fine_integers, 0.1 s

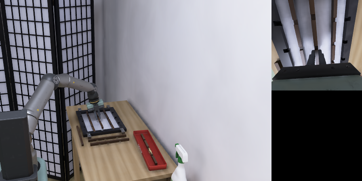R 549 -473 41, 1 -18 -98, 0 -98 18, 11. Camera -1236 -128 938, 88 -30 -36, -32 -95 3
54874,-47294,4115,29575,67,181,1117

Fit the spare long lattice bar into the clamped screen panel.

54892,-47344,3916,29578,86,173,17
